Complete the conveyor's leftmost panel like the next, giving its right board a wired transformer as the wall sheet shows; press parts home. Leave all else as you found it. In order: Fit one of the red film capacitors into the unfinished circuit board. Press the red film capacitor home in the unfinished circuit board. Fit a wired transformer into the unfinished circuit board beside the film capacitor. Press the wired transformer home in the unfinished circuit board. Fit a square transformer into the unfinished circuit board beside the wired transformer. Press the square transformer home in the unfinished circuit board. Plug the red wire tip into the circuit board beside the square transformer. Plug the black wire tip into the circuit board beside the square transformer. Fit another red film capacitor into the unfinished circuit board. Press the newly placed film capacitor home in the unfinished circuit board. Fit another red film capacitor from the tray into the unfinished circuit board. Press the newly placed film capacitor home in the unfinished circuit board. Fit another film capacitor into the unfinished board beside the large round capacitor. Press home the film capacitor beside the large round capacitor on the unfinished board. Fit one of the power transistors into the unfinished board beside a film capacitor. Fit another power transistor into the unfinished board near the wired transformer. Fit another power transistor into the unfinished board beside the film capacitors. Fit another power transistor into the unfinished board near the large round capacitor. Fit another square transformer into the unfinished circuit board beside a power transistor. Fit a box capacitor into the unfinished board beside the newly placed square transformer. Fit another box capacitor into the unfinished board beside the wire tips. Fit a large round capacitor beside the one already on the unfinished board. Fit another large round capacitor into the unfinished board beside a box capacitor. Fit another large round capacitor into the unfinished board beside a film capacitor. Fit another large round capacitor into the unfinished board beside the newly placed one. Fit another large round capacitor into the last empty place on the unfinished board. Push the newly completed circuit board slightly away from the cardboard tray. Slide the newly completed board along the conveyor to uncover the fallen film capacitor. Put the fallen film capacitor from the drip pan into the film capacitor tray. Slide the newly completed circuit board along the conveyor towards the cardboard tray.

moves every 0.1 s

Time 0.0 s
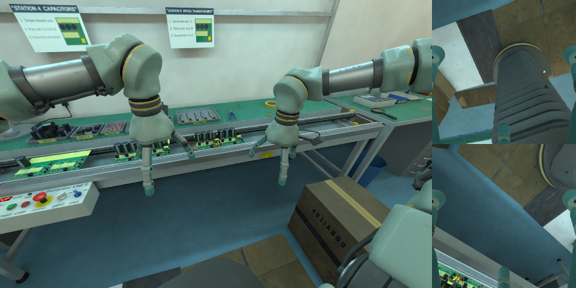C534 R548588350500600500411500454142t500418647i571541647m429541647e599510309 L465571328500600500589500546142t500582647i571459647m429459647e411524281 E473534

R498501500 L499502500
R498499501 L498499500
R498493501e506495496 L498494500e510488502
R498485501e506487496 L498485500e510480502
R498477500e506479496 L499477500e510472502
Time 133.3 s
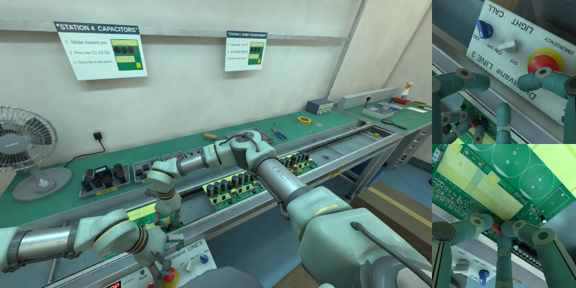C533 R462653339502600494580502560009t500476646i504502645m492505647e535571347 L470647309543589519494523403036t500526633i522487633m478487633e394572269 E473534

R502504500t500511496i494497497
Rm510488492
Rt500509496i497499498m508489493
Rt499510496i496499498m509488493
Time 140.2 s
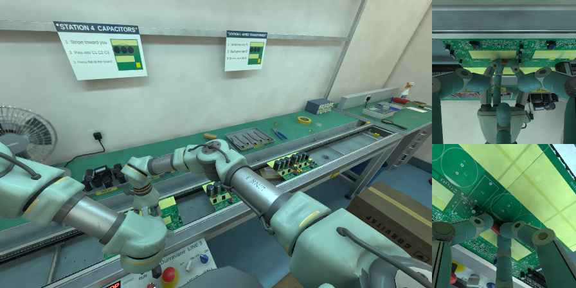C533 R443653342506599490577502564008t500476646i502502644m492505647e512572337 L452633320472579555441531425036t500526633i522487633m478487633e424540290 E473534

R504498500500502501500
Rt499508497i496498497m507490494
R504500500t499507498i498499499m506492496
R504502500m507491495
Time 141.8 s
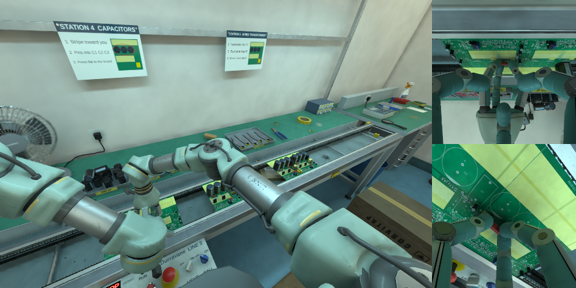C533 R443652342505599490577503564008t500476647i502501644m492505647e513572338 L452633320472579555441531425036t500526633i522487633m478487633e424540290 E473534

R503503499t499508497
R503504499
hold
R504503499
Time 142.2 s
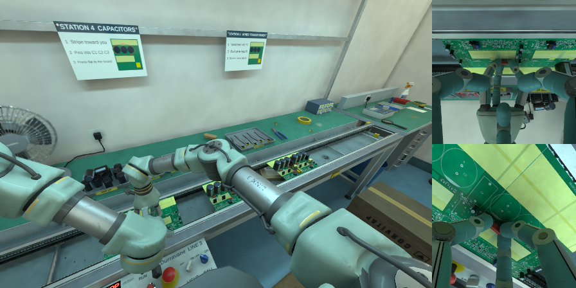C533 R443653342504599490577503564008t500476646i503502644m492505647e513572338 L452633320472579555441531425036t500526633i522487633m478487633e424540290 E473534

R504502499
hold
Rt499509496i496498497
Rt499508497i497498498
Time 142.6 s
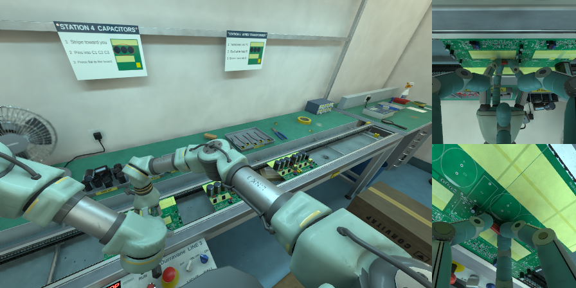C533 R443653342504599490577503564008t500476646i503502644m493505647e513572338 L452633320472579555441531425036t500526633i522487633m478487633e424540290 E473534

Rt499510496i495497497m508490494
R504500499t499511496i494497496m509489493
R503498499500499500500i493496496
Rt499507498i497499499m507491495
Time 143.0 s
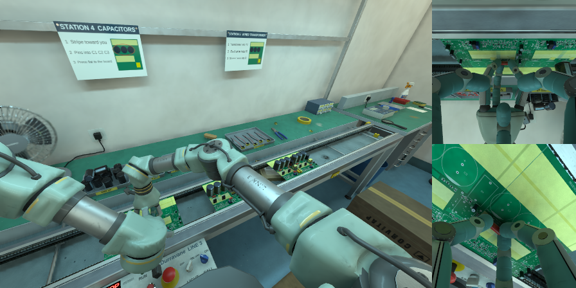C533 R443653342505599490576503565007t500476646i502501643m492505647e513572338 L452633320472579555441531425036t500526633i522487633m478487633e424540290 E473534

R503500499i498499499m506491495
R504502499t499508497m507491495
R504503499
R504504500
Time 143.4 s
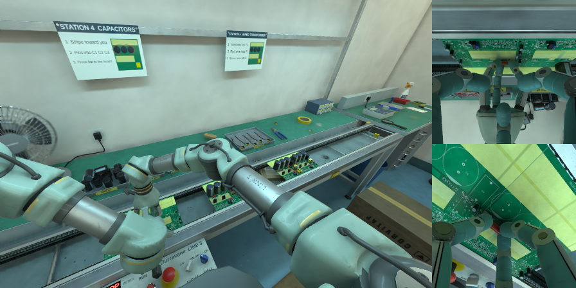C533 R443653342505599490576503565008t500476647i503501644m492505647e513572338 L452633320472579555441531425036t500526633i522487633m478487633e424540290 E473534

hold
R503503499
Ri496498498m508491494
hold
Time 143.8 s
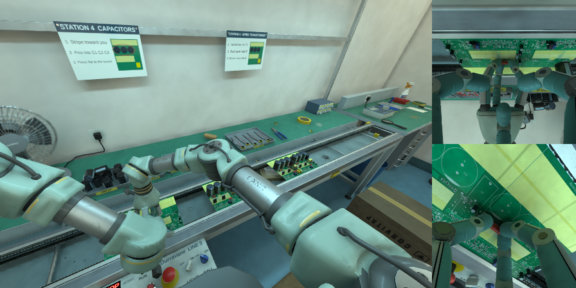C533 R443653342505599490576503565008t500476647i503501644m492505647e513572338 L452633320472579555441531425036t500526633i522487633m478487633e424540290 E473534

Rt499509496i496498497m508490494
Rt499510496i495497496m509490493
Rt499511496i493497496m509489493
R503500499i494497496
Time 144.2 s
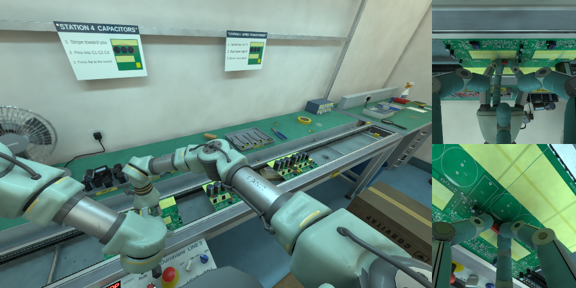C533 R443653342505599490576503565007t500476646i502501644m493505647e513572338 L452633320472579555441531425036t500526633i522487633m478487633e424540290 E473534

R503498499499499500500t499510496
Rt499508497i497498498m507490494
Rt499507498i498499499m506492496
R504502499t499507497m507491495
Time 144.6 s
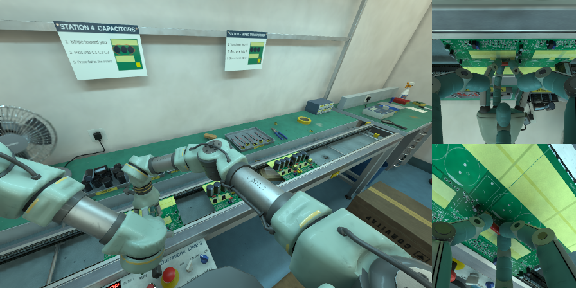C533 R443652342505599489575504566008t500476647i503501644m492505647e513572338 L452633320472579555441531425036t500526633i522487633m478487633e424540290 E473534

Rt499508497
R504503500
R504504500
hold
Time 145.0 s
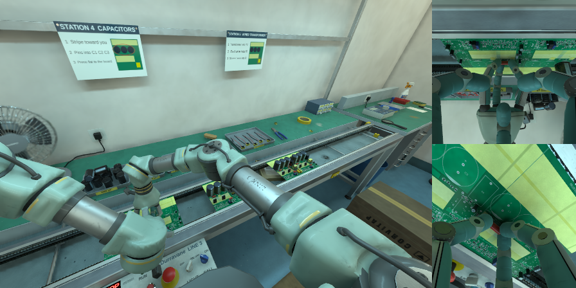C533 R443653342505599489575504566008t500476647i503501644m492505647e513572338 L452633320472579555441531425036t500526633i522487633m478487633e424540290 E473534

hold
hold
R503500499500499500500
R503498499
R503498499499499500500
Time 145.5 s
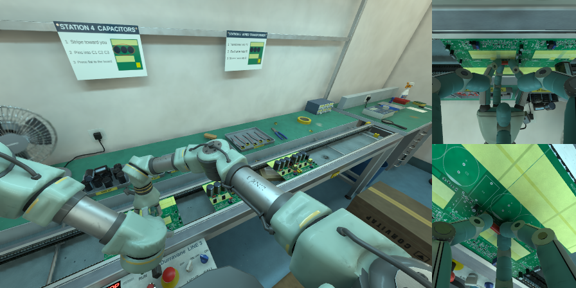C533 R443653342505599489575504566008t500476647i503501644m492505647e512572337 L452633320472579555441531425036t500526633i522487633m478487633e424540290 E473534

R504500499
R504502499
R504503499
R504504499
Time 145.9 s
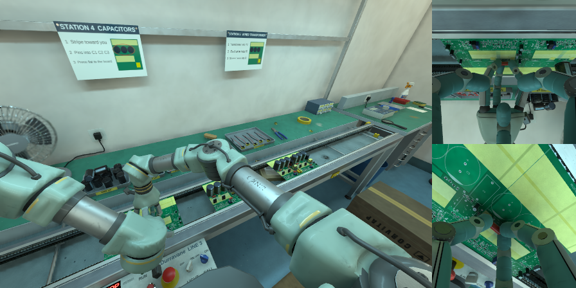C533 R443653342505599488575504566008t500476647i503501644m492505647e512572337 L452633320472579555441531425036t500526633i522487633m478487633e424540290 E473534

hold
R503503499
Rm506492495
Rm507491494
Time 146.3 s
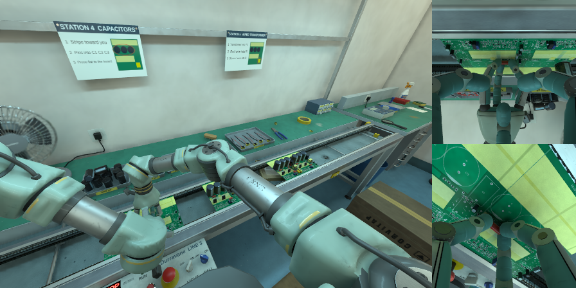C533 R443653342505599488575504566008t500476647i503501644m492505647e512573337 L452633320472579555441531425036t500526633i522487633m478487633e424540290 E473534

hold
hold
hold
R504500499
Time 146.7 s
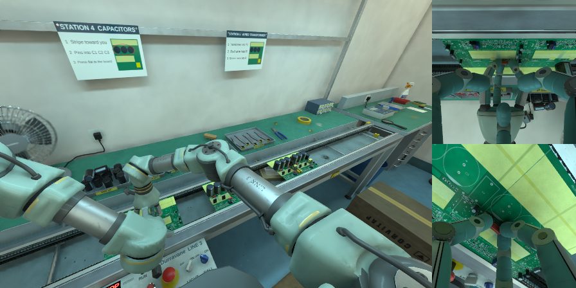C533 R443653342505599488575504566008t500476647i503501644m493505646e512573337 L452633320472579555441531425036t500526633i522487633m478487633e424540290 E473534

R504498499499499500500
hold
R504500499
R504502499
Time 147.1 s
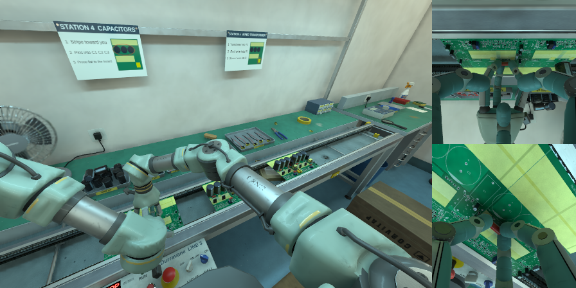C533 R443652342505599487574505567008t500476647i503501644m493505646e512572337 L452633320472579555441531425036t500526633i522487633m478487633e424540290 E473534

R504503499
R504504499
hold
R504503499
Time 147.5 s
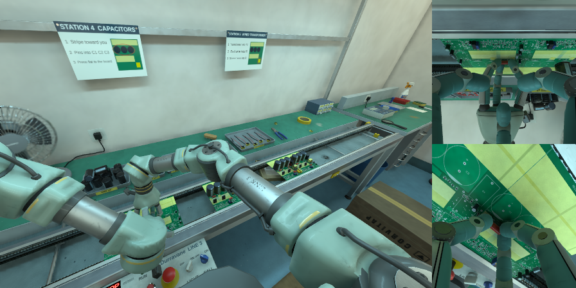C533 R443653342505599487574505567008t500476647i503501644m493505646e512573337 L452633320472579555441531425036t500526633i522487633m478487633e424540290 E473534

hold
hold
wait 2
R503502499i497499498m506492496
R503503499
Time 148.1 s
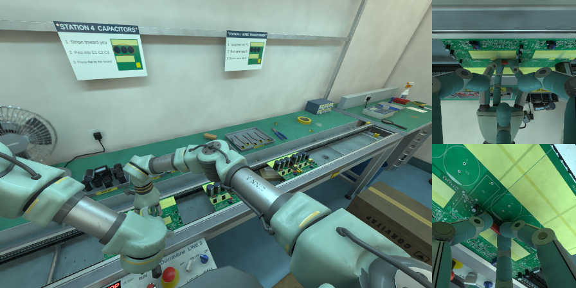C533 R443653342505599487574505567008t500476647i503501644m492505647e512573337 L452633320472579555441531425036t500526633i522487633m478487633e424540290 E473534

Rt499509496i496498497m507491495
Rt499510496i494497497m508490494
Rt499511495i493497496m509489493
hold
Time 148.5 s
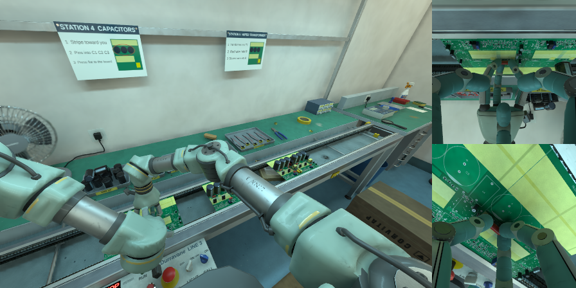C533 R443653342505599487574505567007t500476646i502501644m492505647e512573337 L452633320472579555441531425036t500526633i522487633m478487633e424540291 E473534

R504502499t499510496i494497496
R504500499t499510496
R504499499499499500500
Rt499508497i497498498m507490495
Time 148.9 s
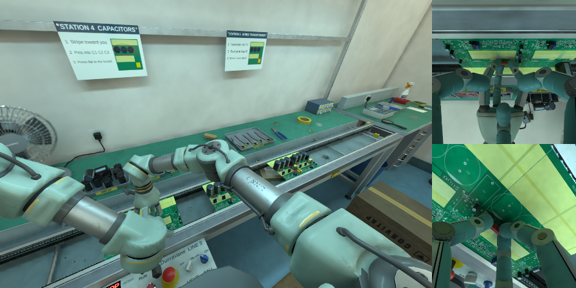C533 R443653342505599487574505567007t500476646i502501644m492505647e512573337 L452633320472579555441531425036t500526633i522487633m478487633e424540290 E473534

Rt499507498i498499499m506492496
Rm507491495
R504502499t499508497m508491494
R504503499
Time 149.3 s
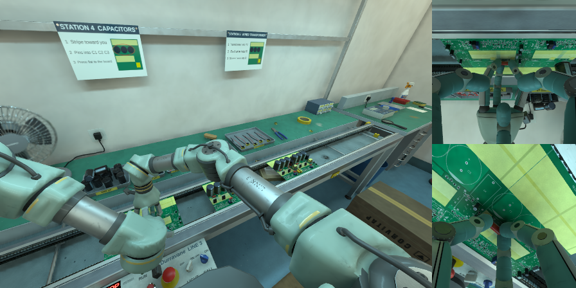C533 R443653342505599486574506568008t500476646i502501644m492505647e512573337 L452633320472579555441531425036t500526633i522487633m478487633e424540290 E473534

R504504499
hold
Rm506492495
hold
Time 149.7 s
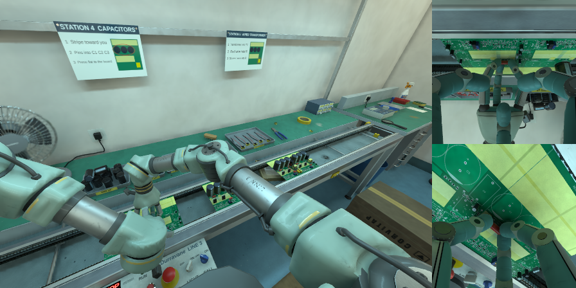C533 R443653342505599486574506567008t500476646i502501644m492505647e512573337 L452633320472579555441531425036t500526633i522487633m478487633e424540290 E473534

hold
R503503499
hold
Rt499509497i496498498m508491495
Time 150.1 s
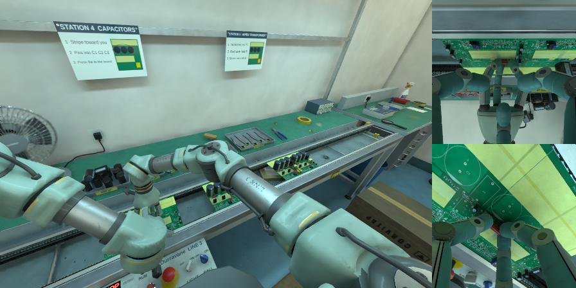C533 R443653342505599486574506567008t500476646i502501644m492505647e512573337 L452633320472579555441531425036t500526633i522487633m478487633e424540291 E473534

Rt499510496i495497496m509490494
R504503499t499511496i494497496m510489493
Rt499511496
Rt499511496
Rt499510496
R504499499
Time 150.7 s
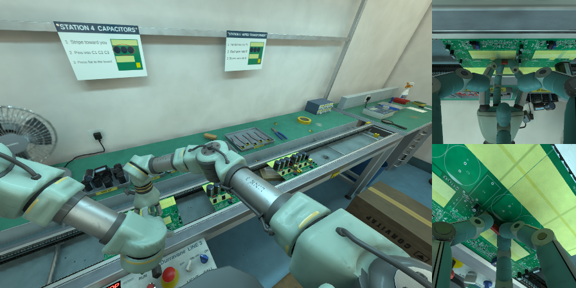C533 R443653342505599486574505567007t500476646i502501643m492505647e511573337 L452633320472579555441531425036t500526633i522487633m478487633e424541291 E473534

R504496499
R504495499t499508497i497499498m508490494
Rt499507498i498499499m507491495
L501500501
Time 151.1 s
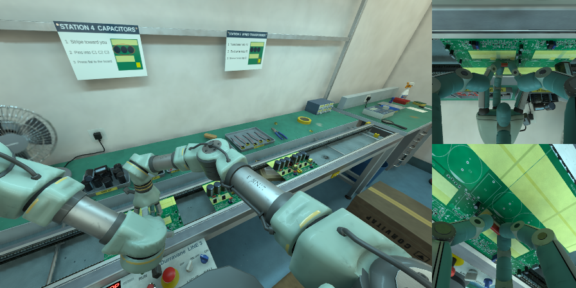C533 R443652342505599486574506568008t500476646i502501644m492505647e512572337 L452633320472579555441531425036t500526633i522487633m478487633e424540290 E473534

Rt499508497m508491494
hold
R503502499t499507497m506492495
R503504499500500499500t500506498i498500499m505493496
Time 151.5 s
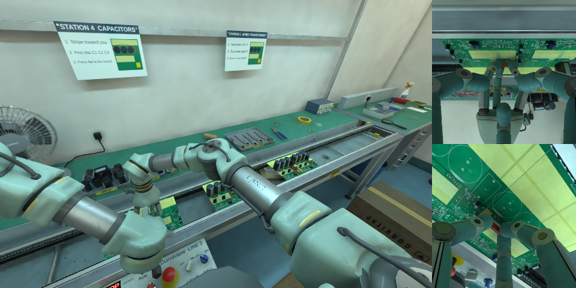C533 R443652342505599486574506567008t500476647i502501644m492505647e512572337 L452633320472579555441531425036t500526633i522487633m478487633e424540290 E473534

R503505499500501498500i499500499
R504505499t500505498
R504504499t500506497
R504504499
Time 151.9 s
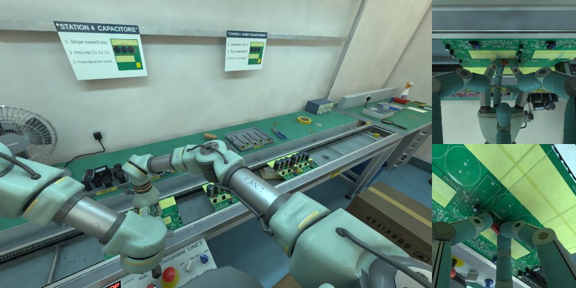C533 R443653342507599486574504567009t500476647i503502644m492505647e511573336 L452633320472579555441531425036t500526633i522487633m478487633e424540290 E473534

R504504500t500506498i499500500
hold
Rm505494497
Rt500507498i497499499
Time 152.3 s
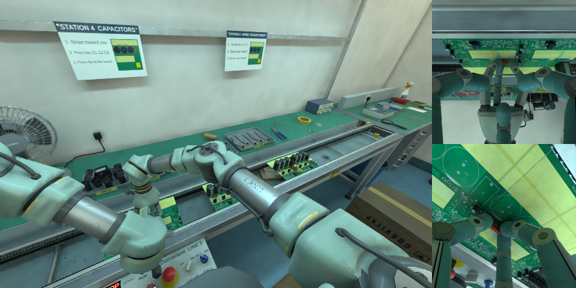C533 R443653342506599486574504567009t500476646i503502644m492505647e510573336 L452633320472579555441531425036t500526633i522487633m478487633e424540291 E473534

Rt500508497i496499498m506493496
Ri497499498m507492495
hold
R505500498499499500500t500507498i498499499
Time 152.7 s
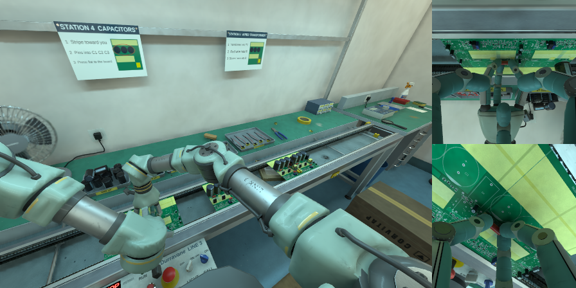C533 R443653342507599486574504567008t500476646i502501644m492505647e510573336 L452633320472579555441531425036t500526633i522487633m478487633e424540291 E473534

R505499498
Rt500506498i500499500m505493496
Rt500505498i501500500m504494497
R504502499500500499500m505494497
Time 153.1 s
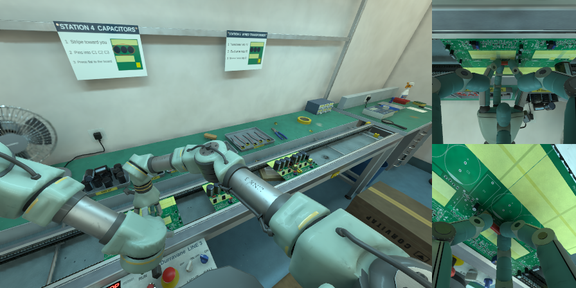C533 R443653342507599485574505567009t500476647i503501644m492505647e511573336 L452633320472579555441531425036t500526633i522487633m478487633e424540290 E473534

Rt500506498i499500500
R504503498
R504503498
hold
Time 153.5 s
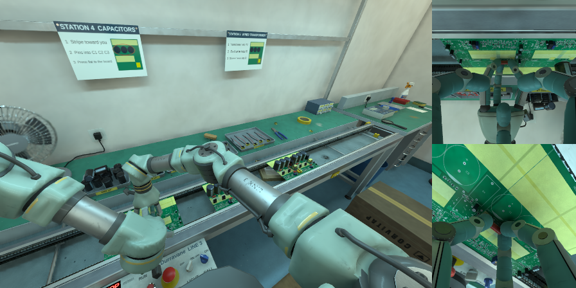C533 R443653342507599485574505567009t500476647i504502645m492505647e510573336 L452633320472579555441531425036t500526633i522487633m478487633e424540290 E473534

hold
R505501499500501500500t500507498i497498498m505493496
R505499499500502500500t500507497i496498497m506492495
Ri497499498m505493496
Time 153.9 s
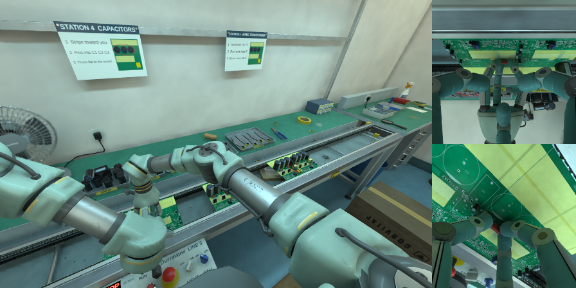C533 R443653342507599485574505567008t500476647i503501644m492505647e510573336 L452633320472579555441531425036t500526633i522487633m478487633e424540290 E473534

R504500499t500505498i499500499m504494497
R504502498
R504503498
R504503498
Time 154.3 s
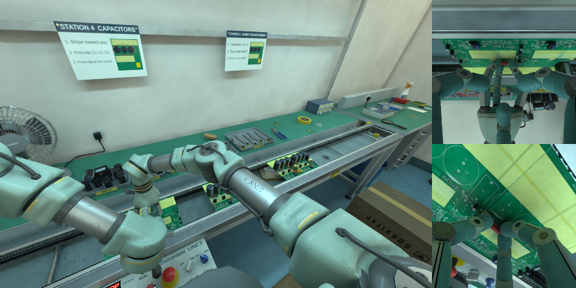C533 R443653342507599485575505566009t500476646i503502644m492505647e510573336 L452633320472579555441531425036t500526633i522487633m478487633e424540290 E473534

R504503499
hold
hold
R504501499t500506497i497498498m505493496
R504499499499499500500t500506498i498499499m504494497
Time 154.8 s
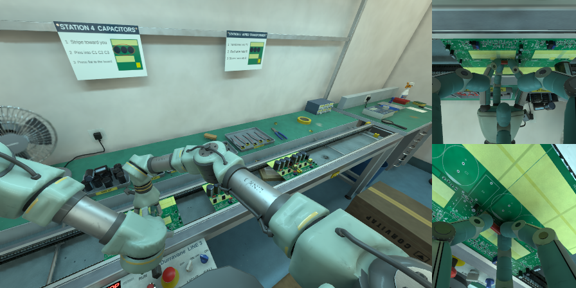C533 R443653342507599485575505566009t500476646i503502644m492505647e510573336 L452633320472579555441531425036t500526633i522487633m478487633e424540291 E473534

Rt500505498
hold
R504502498
hold
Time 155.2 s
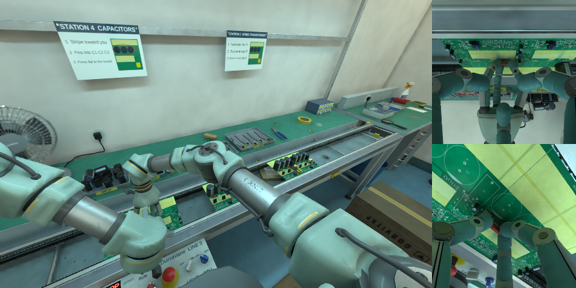C533 R443653342507598484574505567009t500476646i503501644m492505647e510573336 L452633320472579555441531425036t500526633i522487633m478487633e424540290 E473534

R504504498
hold
R504503499
hold
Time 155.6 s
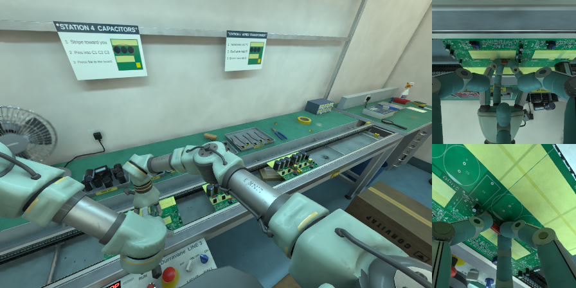C533 R443653342507598484574505567009t500476646i503501644m492505647e510573336 L452633320472579555441531425036t500526633i522487633m478487633e424540290 E473534

hold
Rt500506498i497498498
Ri496498498m506493496
Rt500507498i495497497
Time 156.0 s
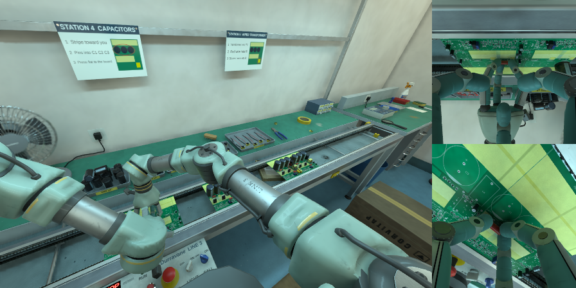C533 R443653342507598484574505567008t500476646i503501644m492505647e510573336 L452633320472579555441531425036t500526633i522487633m478487633e424540291 E473534

R505500498500498500500
R504499498500497499500i496498498
Rt500506498i498499499
Rt500505499i499500500m505494497
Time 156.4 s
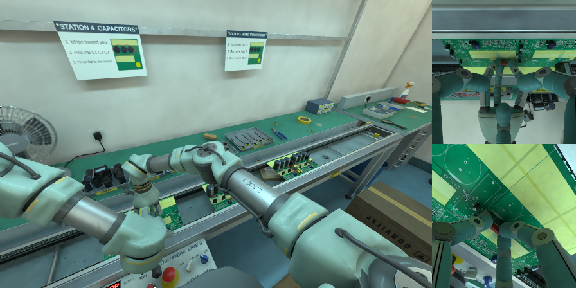C533 R443653342508598484573505568008t500476647i502501644m492505647e509573335 L452633320472579555441531425036t500526633i522487633m478487633e424540290 E473534

R505502499t500505498
hold
R505504499
hold
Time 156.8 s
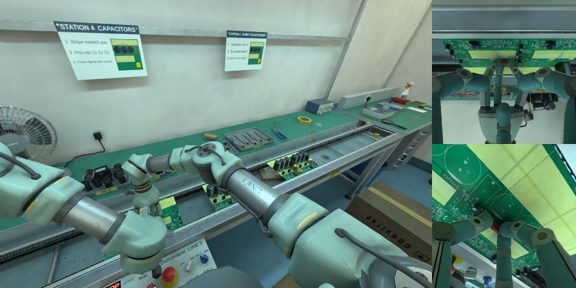C533 R443653342508598484573505568008t500476647i503501644m492505647e509573335 L452633320472579555441531425036t500526633i522487633m478487633e424540290 E473534

hold
hold
R505503498i498499498
R505504498t500506498i497498498m505494496
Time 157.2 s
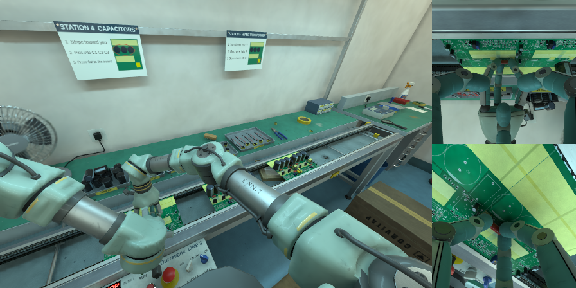C533 R443653342508598484573505568008t500476647i503501644m492505647e509573335 L452633320472579555441531425036t500526633i522487633m478487633e424540290 E473534

Rt500507497i496498497m506493495
hold
Rm506493496
R504503499
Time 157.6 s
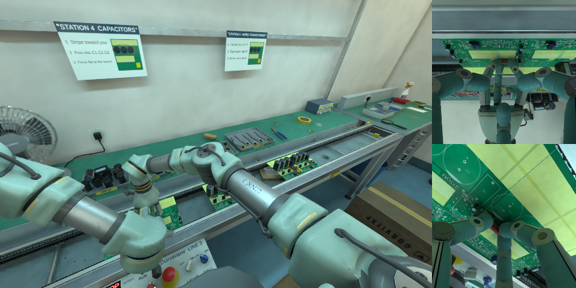C533 R443653342508598484573505568008t500476646i502501643m492505646e509573335 L452633320472579555441531425036t500526633i522487633m478487633e424540291 E473534

Rt500506498
hold
hold
R504501499500499500500
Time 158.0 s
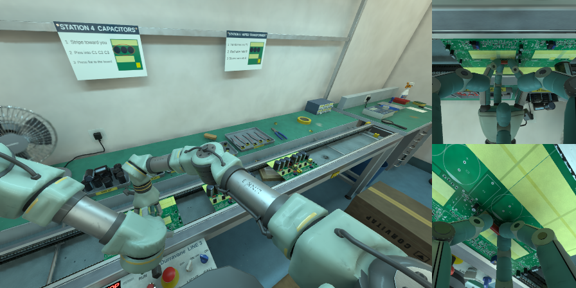C533 R443653342509598484573505568008t500476646i502501643m492505646e509573335 L452633320472579555441531425036t500526633i522487633m478487633e424540291 E473534

R504499499499498500500
hold
Rt500505499i499500500m505494497
R505502498500499500500
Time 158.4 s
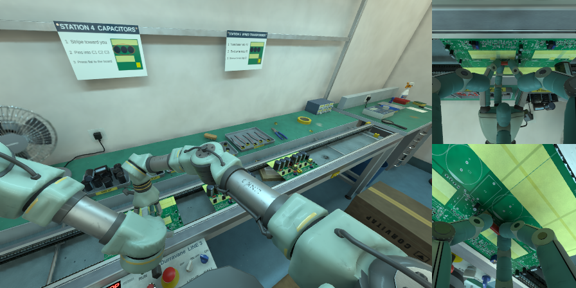C533 R443653342509598483571506570008t500476647i502501644m492505647e509573335 L452633320472579555441531425036t500526633i522487633m478487633e424540290 E473534

hold
R505503498i499499499
R505503498
hold
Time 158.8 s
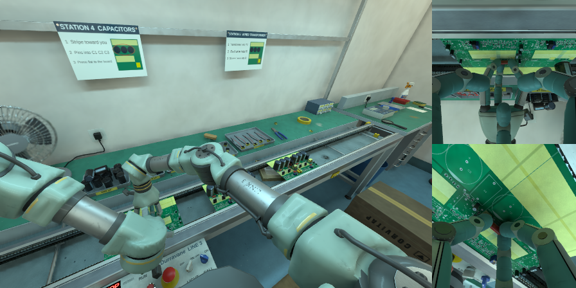C533 R443653342509598483571506570008t500476647i503501644m492505647e508573335 L452633320472579555441531425036t500526633i522487633m478487633e424540290 E473534

hold
R504501499500501500500t500507497i497499498
R504499499500502500500t500508497i496498498m506493496
hold
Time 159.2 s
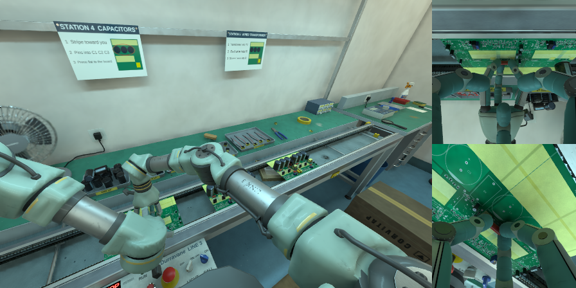C533 R443653342508598483572506569008t500476647i503501644m492505647e508573335 L452633320472579555441531425036t500526633i522487633m478487633e424540290 E473534

R505500498t500505498i499500499m505494496
R505502498500501500500t500504498
R505503498t500505498
R505504499m504494497
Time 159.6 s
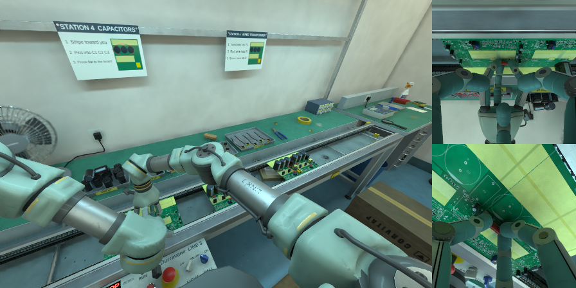C533 R443653342508598483573506568008t500476646i503501643m493505647e509573335 L452633320472579555441531425036t500526633i522487633m478487633e424540290 E473534

hold
hold
R505503498t500506498i498499499
Rt500507498i497498499m505494497
Rt500508497i496498498m506493496
